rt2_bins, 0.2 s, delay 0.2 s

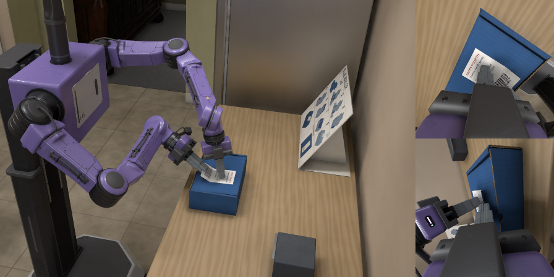R 523 -4 94, 84 -25 -48, -49 0 -87, 0. L 587 -14 91, 23 -10 -97, -92 -36 -18, 0. Base. Camera 781 -1257 1031, -16 83 -54, 98 21 3

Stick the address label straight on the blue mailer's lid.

0 128 128 128 127 128 128 213 128 128 128 128 128 128 255 128 128 128
